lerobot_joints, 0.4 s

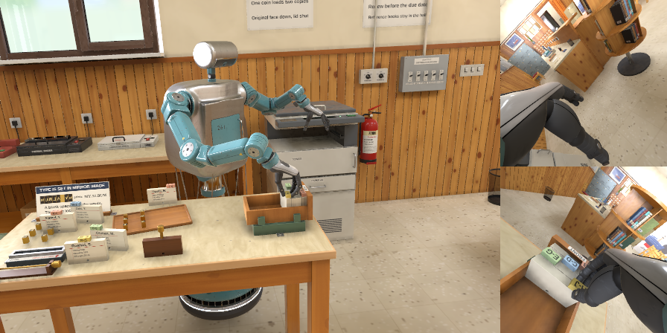R joints 57 25 -25 63 62 -77 -33, 617 -229 140, -4 8 -100, 71 71 3, 14, tips 15 31 125, 22 60 126, 4 60 125. L joints -29 62 47 136 49 -90 51, 345 470 220, 0 0 -100, -85 -52 0, 96, tips 15 12 123, 21 -106 124, 4 -106 125. Torso joints 346. Base. Camera 1306 -1275 631, -61 74 -30, 78 62 -5
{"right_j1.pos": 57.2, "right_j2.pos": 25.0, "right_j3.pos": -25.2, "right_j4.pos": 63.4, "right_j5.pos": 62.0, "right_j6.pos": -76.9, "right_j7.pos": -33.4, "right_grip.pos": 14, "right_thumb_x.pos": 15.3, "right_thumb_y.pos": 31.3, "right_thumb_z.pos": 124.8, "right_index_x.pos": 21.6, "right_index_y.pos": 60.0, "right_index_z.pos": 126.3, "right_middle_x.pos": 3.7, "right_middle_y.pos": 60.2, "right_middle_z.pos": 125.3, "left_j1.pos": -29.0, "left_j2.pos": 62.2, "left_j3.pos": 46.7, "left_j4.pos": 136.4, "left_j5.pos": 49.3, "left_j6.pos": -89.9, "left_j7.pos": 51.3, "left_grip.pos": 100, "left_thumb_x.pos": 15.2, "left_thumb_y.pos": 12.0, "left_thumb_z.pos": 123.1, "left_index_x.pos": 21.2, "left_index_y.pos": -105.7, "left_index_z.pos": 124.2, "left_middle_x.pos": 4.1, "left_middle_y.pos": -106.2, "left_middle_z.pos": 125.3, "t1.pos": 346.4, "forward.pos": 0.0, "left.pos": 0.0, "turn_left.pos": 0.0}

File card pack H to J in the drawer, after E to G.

{"right_j1.pos": 57.6, "right_j2.pos": 24.8, "right_j3.pos": -25.5, "right_j4.pos": 63.5, "right_j5.pos": 61.4, "right_j6.pos": -77.2, "right_j7.pos": -32.3, "right_grip.pos": 21, "right_thumb_x.pos": 15.2, "right_thumb_y.pos": 27.8, "right_thumb_z.pos": 125.0, "right_index_x.pos": 21.4, "right_index_y.pos": 64.3, "right_index_z.pos": 126.2, "right_middle_x.pos": 3.7, "right_middle_y.pos": 63.4, "right_middle_z.pos": 125.5, "left_j1.pos": -29.0, "left_j2.pos": 62.2, "left_j3.pos": 46.7, "left_j4.pos": 136.4, "left_j5.pos": 49.3, "left_j6.pos": -89.8, "left_j7.pos": 51.2, "left_grip.pos": 100, "left_thumb_x.pos": 15.2, "left_thumb_y.pos": 12.0, "left_thumb_z.pos": 123.1, "left_index_x.pos": 21.2, "left_index_y.pos": -105.7, "left_index_z.pos": 124.2, "left_middle_x.pos": 4.1, "left_middle_y.pos": -106.2, "left_middle_z.pos": 125.3, "t1.pos": 346.3, "forward.pos": -0.1, "left.pos": -0.3, "turn_left.pos": 0.0}
